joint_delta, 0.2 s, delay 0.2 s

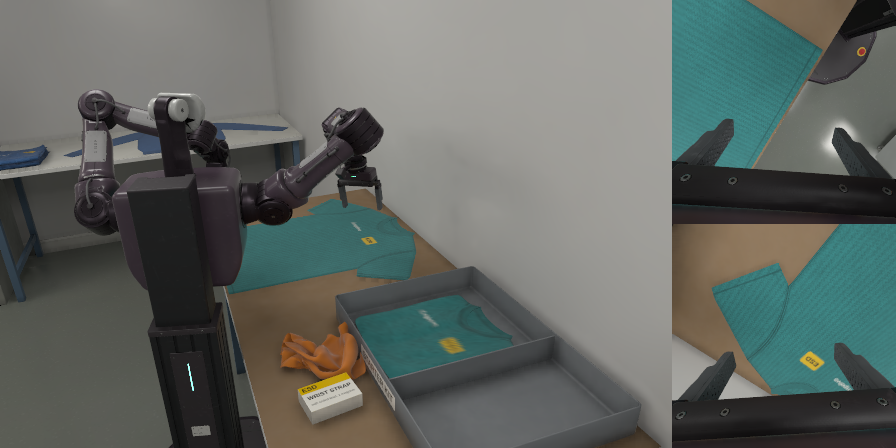R joints 22 132 -19 120 -75 30 140, 323 -482 1009, 5 -11 -99, 51 86 -7, 110. L joints 140 7 -100 116 -61 42 -115, 304 -52 1010, 0 0 -100, -63 77 0, 110. Torso joints 634. Base. Camera -1258 -341 1645, 91 -3 -40, -6 -100 -5

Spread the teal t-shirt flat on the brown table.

R443473511444508453575500 L464489504504488465632500 B500500500
